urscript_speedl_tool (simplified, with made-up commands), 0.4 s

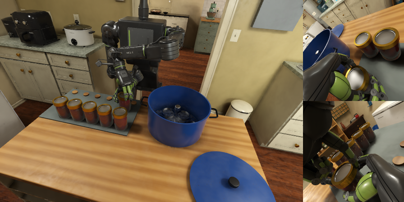R -131 520 692, 20 31 -93, -98 1 -21, 61, tips 15 9 124, 24 85 125, 6 85 125, -10 43 56, -22 42 51. L -130 482 686, 1 100 -1, -56 1 83, 63, tips 16 -8 125, 24 -87 125, 5 -86 125, -10 -40 60, -21 -40 55. Base. Camera 596, 3 60 80, 100 -5 0

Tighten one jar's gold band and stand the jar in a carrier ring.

right: speedl(in_tool([0.002, 0.001, -0.001, 0.59, 0.00, -0.17]), a=5)
right: rq_move(132)
right: set_thumb([0.000, 0.000, 0.000])
right: set_index([0.000, 0.000, 0.000])
right: set_middle([0.000, 0.000, 0.000])
right: set_ring([0.000, 0.000, 0.000])
right: set_little([0.000, 0.000, 0.000])
left: speedl(in_tool([0.001, 0.000, 0.004, 0.00, -0.01, 1.76]), a=5)
left: rq_move(125)
left: set_thumb([-0.004, 0.030, 0.012])
left: set_index([0.003, -0.020, 0.005])
left: set_middle([0.002, -0.018, 0.005])
left: set_ring([0.000, -0.003, -0.005])
left: set_little([-0.002, -0.002, -0.007])
set_base([0.000, 0.000, 0.000])
